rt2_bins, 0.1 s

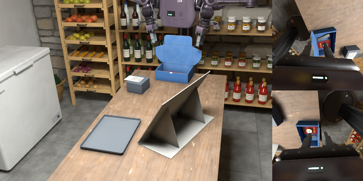R 351 -69 1082, -2 22 -98, -98 -18 -2, 40. L 341 260 1088, 3 -18 -98, 99 -16 6, 40. Base. Camera 2157 848 1694, -76 -47 -45, -49 87 -6

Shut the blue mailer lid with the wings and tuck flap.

0 127 131 124 129 129 123 161 123 128 125 125 131 141 163 128 128 128
